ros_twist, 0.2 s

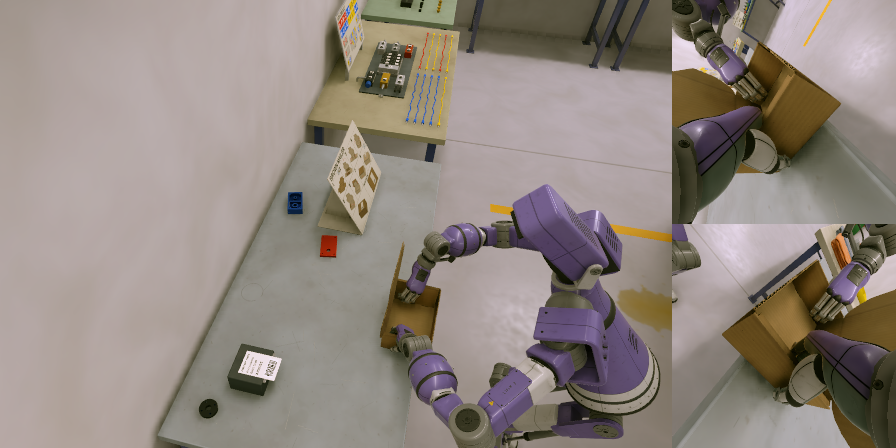R 529 -59 809, 41 -12 -91, -16 97 -20, 34, tips 15 32 125, 21 82 125, 4 78 125, -13 73 122. L 492 175 800, 40 11 -91, -17 98 4, 7, tips 12 -44 124, 21 -67 124, 4 -65 124, -12 -65 121. Base. Camera 327 1020 2202, 30 -64 -71, -90 -44 2

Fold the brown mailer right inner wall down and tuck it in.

right_twist: {linear: {x: 0.000, y: 0.000, z: -0.002}, angular: {x: 0.02, y: 0.01, z: -0.01}}
right_gripper: {position: 0.029}
right_thumb: {thumb_x: 0.000, thumb_y: 0.012, thumb_z: 0.000}
right_index: {index_x: -0.002, index_y: 0.005, index_z: 0.000}
right_middle: {middle_x: 0.000, middle_y: 0.000, middle_z: 0.000}
right_ring: {ring_x: 0.000, ring_y: 0.000, ring_z: 0.000}
left_twist: {linear: {x: 0.000, y: 0.000, z: 0.000}, angular: {x: 0.00, y: 0.00, z: 0.00}}
left_gripper: {position: 0.000}
left_thumb: {thumb_x: 0.000, thumb_y: 0.000, thumb_z: 0.000}
left_index: {index_x: 0.000, index_y: 0.000, index_z: 0.000}
left_middle: {middle_x: 0.000, middle_y: 0.000, middle_z: 0.000}
left_ring: {ring_x: 0.000, ring_y: 0.000, ring_z: 0.000}
cmd_vel: {linear: {x: 0.000, y: 0.000}, angular: {z: 0.00}}
